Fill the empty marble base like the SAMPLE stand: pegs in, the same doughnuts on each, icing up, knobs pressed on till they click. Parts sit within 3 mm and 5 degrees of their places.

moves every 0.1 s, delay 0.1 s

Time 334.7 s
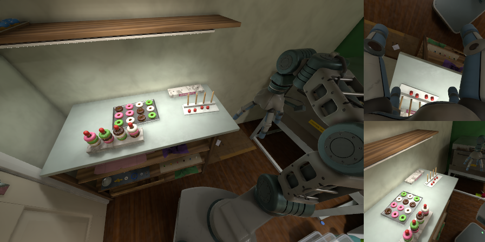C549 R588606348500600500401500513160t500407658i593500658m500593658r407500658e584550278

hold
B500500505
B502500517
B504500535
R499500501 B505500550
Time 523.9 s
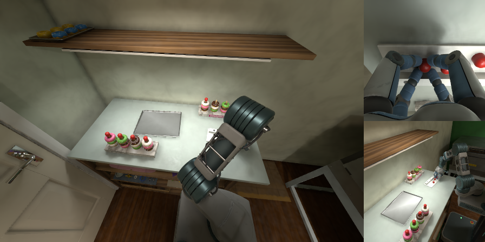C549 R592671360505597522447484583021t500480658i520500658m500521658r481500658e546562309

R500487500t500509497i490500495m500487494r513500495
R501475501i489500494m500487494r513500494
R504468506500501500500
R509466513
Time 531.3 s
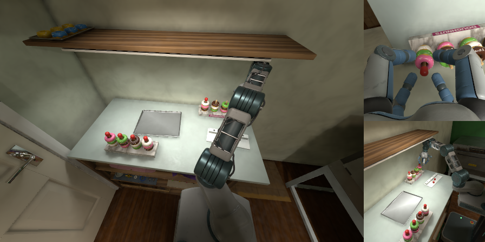C549 R598633412507597522454484587050t500466657i534500657m500535657r465500658e557570336

hold
Rt500499501i502500501m500501501r498500501
Rt500488504i518500504m500511504r486500503
Rt500468505i550500502m500531505r455500503
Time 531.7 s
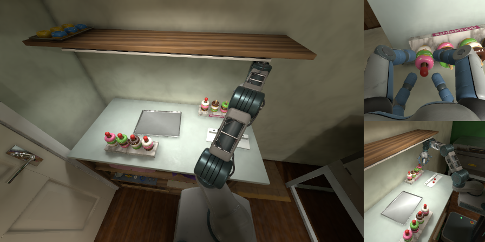C549 R598633411507597521454484587052t500465658i536500658m500536658r464500658e557570336

Rt500457502i566500493m500548502r428500490
Rt500460497i567500479m500546497r429500479
Rt500472495i545500478m500530495
hold
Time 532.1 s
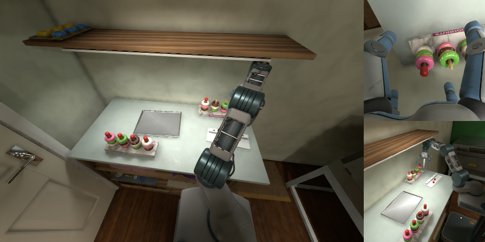C549 R598633411507597521454484587149t500416660i608500650m500585661r390500649e557570336

Rt500494498i510500492r491500492
Rm500502499
R500499497500499500500t500508499i502500498m500493499
R498497487499496500500t500512500m500489500
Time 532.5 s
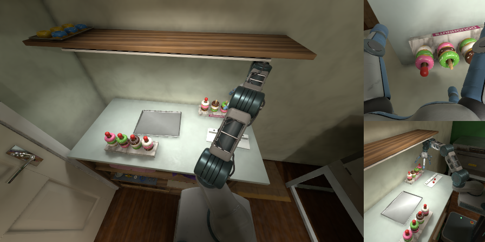C549 R598633411507597521454484587160t500407658i623500639m500592658r377500639e557570336

R495494474499493500500t500511500m500489500
R491491463498490501500t500511500m500490500
R489491456497487501500t500511500m500490500
R488496453497486501500t500511499m500490499
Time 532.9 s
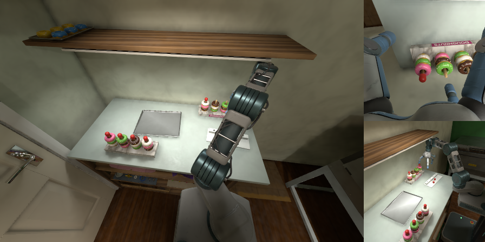C549 R595630399504598520444486582136t500423658i624500638m500578658r376500638e554565328

R486504453498486501500t500511500m500490499
R485511455498487501500t500512500m500490499
R485519459498487502500t500512500m500488500
R484526464498486502500t500512500m500488500
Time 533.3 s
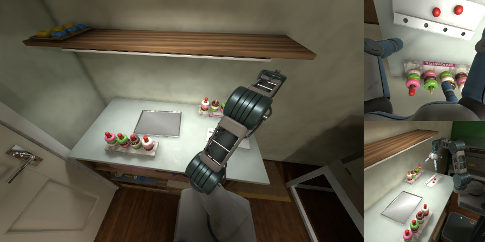C549 R590632382500598519430486570112t500436658i624500638m500568657r376500638e546558315

R485532469498486502500t500512500m500488500
R486537474498487501500t500512500m500488500
R488538481498488501500t500512500m500488500
R492531488499491501500t500512500m500488500
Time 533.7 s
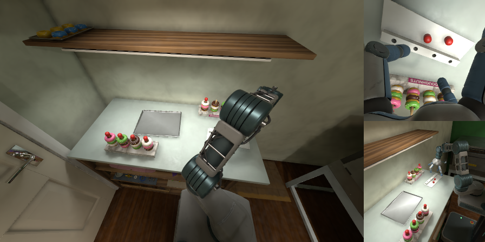C549 R583647367493598516416486553079t500454658i624500638m500552657r376500638e542557308

R496521494499494501500t500505500m500488500e504507501
R498511498t500505500m500489500
Rt500504499i499500501m500496499
R500500500500500500500t500501500i501500500m500499500
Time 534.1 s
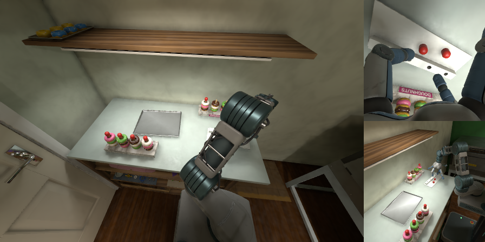C549 R581654365491599515413485547056t500463658i624500638m500538657r376500638e543558309

Rt500502499m500496499
R500502500t500504500m500496500
R500512500m500496500
R500522499t500503501m500496501
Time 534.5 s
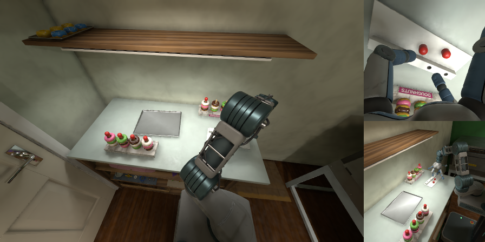C549 R581655365491598515413485547050t500466657i624500638m500535657r376500638e543559309

R501528499t500504500m500496500
R501528500t500504500m500496500
R500523500t500505500m500495500
R500516500t500504500
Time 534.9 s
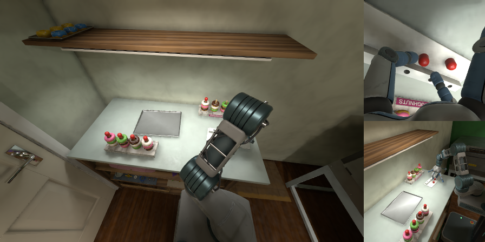C549 R581667364491598515413485546039t500472657i624500638m500530657r376500638e546562312

Rt500505500m500495500
R500502500t500505500m500495500
Rt500505500m500495500
Rt500505500m500495500
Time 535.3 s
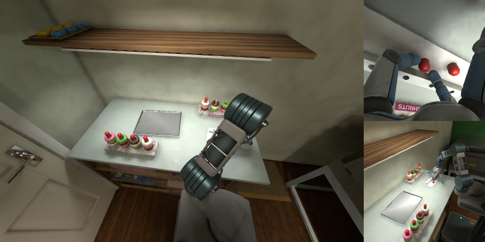C549 R581670364491599515413485547027t500478657i624500638m500524657r376500638e547563313

Rt500505500m500495500
Rt500505500m500495500
Rt500501499m500498499
Rt500504497i498500502m500493496r501500501
